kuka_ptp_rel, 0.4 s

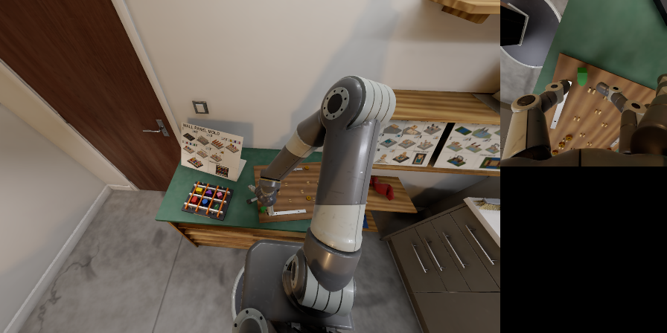R joints 7 38 28 137 -80 19 55, 401 126 953, 5 3 -100, 87 48 6, 48, tips 0 -37 176, 30 124 157, 0 34 178, -30 125 157. Torso joints 930. Base. Camera 15 163 1791, 60 6 -79, 9 -100 0

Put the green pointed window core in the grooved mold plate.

PTP_REL {A1 -3.15, A2 2.52, A3 -3.44, A4 -1.21, A5 -3.93, A6 -1.26, A7 5.56}
GRIP(27.5)
SET_thumb({thumb_x 0.0, thumb_y 12.7, thumb_z 0.1})
SET_middle({middle_x 0.0, middle_y -12.1, middle_z 0.1})
